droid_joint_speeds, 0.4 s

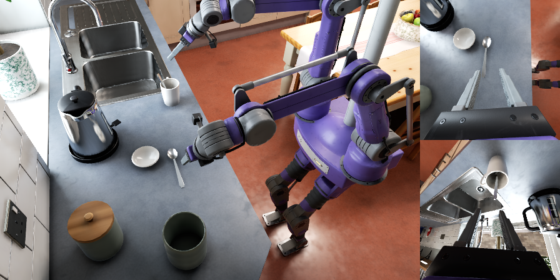R joints 14 -2 83 -19 47 33, 507 -371 233, 51 -40 -76, 62 79 0, 42. L joints 2 25 88 32 77 89, 578 74 131, 12 -51 -85, -99 -14 -6, 44. Torso joints 287. Camera 722 641 839, -23 -64 -73, -94 34 -1

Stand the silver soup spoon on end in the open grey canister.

[0.00, -0.01, 0.00, 0.00, 0.00, 0.00, 0.48, -0.12, 0.61, 0.00, -0.12, 0.24, -0.15, 0.45, 0.000]
